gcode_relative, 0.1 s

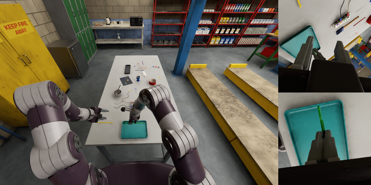R 451 57 81, 1 29 -96, 100 -1 1, 5. L 461 234 182, 50 -45 -74, 70 -30 65, 45. Base. Camera 25 0 807, 73 -2 -68, -3 -100 0

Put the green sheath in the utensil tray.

T1 G91 G1 X1.7 Y-3.4 Z-12.5 A0.0 B0.0 C0.0 S0.0
